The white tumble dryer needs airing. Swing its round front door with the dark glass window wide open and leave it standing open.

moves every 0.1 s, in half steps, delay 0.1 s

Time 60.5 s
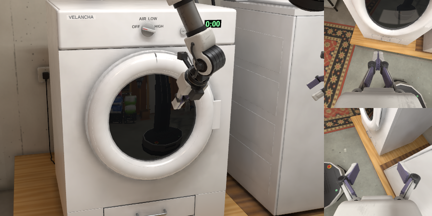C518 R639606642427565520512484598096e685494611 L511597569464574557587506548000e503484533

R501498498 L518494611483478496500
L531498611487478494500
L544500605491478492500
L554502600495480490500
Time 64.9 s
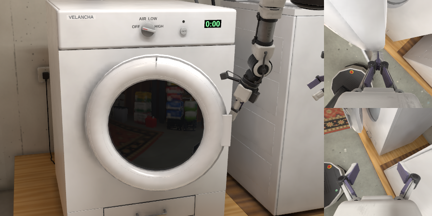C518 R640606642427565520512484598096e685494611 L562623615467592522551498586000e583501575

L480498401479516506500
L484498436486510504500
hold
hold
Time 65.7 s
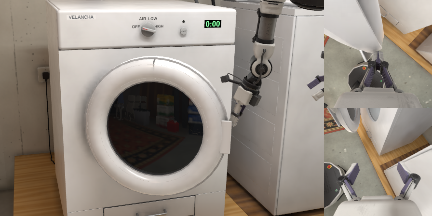C518 R639606642427565520512484598096e685494611 L562623603468593516557505582000e583495574

L483478557517476504500
L461474530512474513500
L450474496506472521500
L449482455496474523500
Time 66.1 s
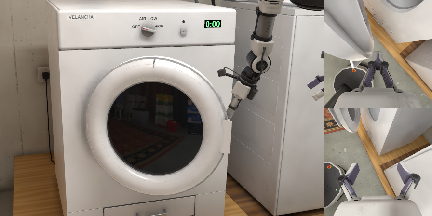C518 R640606642427565520512484598096e685494611 L558619613461590519543500590000e583496574

L455490424490476523500
L456494398486476522500
L457496391486476519500
L457496388486478517500
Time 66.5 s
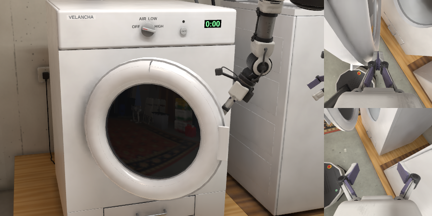C518 R640606642427565520512484598096e685494611 L549617598446584505526511596000e583495574

L455494387484478515500
L452492387484480512500
L450492387484482510500
L446494392485482505500
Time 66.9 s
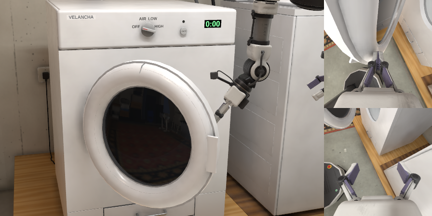C518 R640606642427565520512484598096e685494611 L539616576439578489511522597000e578495574

L442494396486482504500
L435492398487484502500
L432492401487486502500
L427494405489486501500
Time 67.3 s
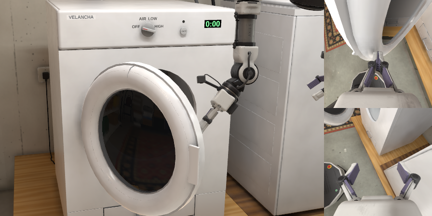C518 R639606642427565520512484598096e685494611 L527614556440576475499531595000e564495573

L424494410492486501500
L419494414493488502500
L416494417495488503500
L412494421499490504500
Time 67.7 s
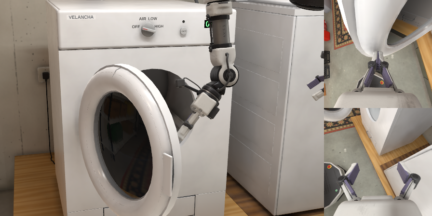C518 R639606642427565520512484598096e685494611 L511614539442574465491536593000e540495566

L410494424502492507500
L407496430503492508500
L405498436506492511500
L401496440511494512500
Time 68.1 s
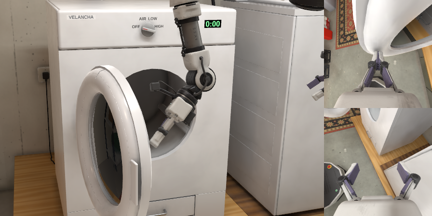C518 R639606642427565520512484598096e685494611 L493613525442573462483534592000e514496549

L400496445511494512500
L397498451511494512500
L395498454512494513500
L392498459514496512500
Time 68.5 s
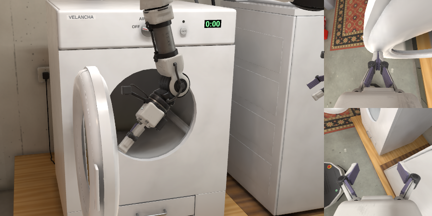C518 R639606642427565520512484598096e685494611 L472613514439571465476526594000e496497526

L393498465513496509500
L393498471513498509500
L393496476513498509500
L400496484513500506500
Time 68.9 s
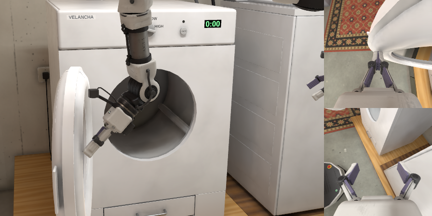C518 R639606642427565520512484598096e685494611 L453613508437571469472517595000e488499505

L407496488512502505500
L413494493512502505500
L419494496512504505500
L429492499512504505500
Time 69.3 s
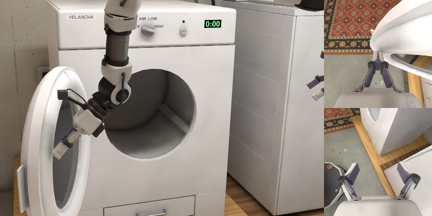C518 R639606642427565520512484598096e685494611 L431613505435571475471508596000e486501497

L446492501510504504500
L495484503506500500500
L546476505501496498540
L577470506500492497540
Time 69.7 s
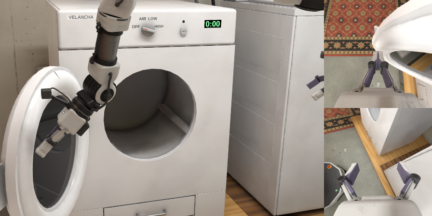C518 R639606642427565520512484598096e685494611 L424612506434572479472503596000e485502495

L583468506498490496540
L581470504497492495540
L572474502497492497540
L547482501498496499540
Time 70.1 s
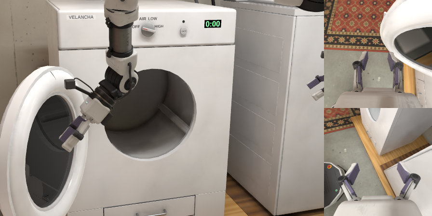C518 R639606642427565520512484598096e685494611 L440606507437574474467505594064e485497486

L520490499498498499520
hold
hold
hold
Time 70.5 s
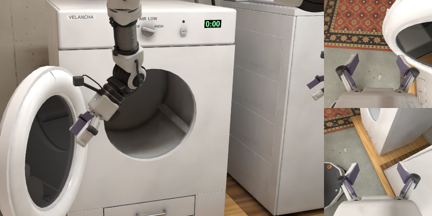C518 R639606642427565520512484598096e685494611 L444605507438574473465506594096e485496484

hold
hold
L505494497
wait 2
L503496497
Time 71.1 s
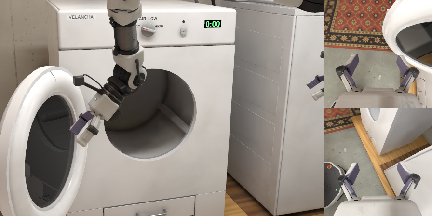C518 R639606642427565520512484598096e685494611 L445605507438574472465506594096e485496483

hold
hold
hold
hold
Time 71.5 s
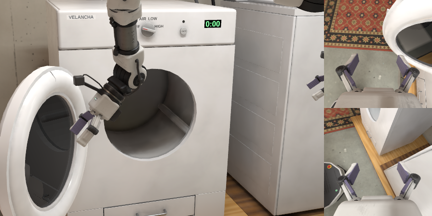C518 R639606642427565520512484598096e685494611 L445605507438574472465506594096e485496483

hold
hold
hold
hold
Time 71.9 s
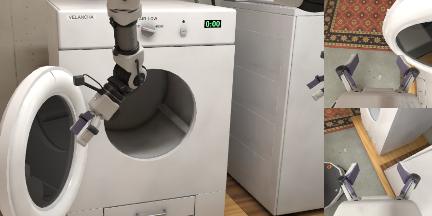C518 R639606642427565520512484598096e685494611 L445605507438574472465506594096e485496483

done
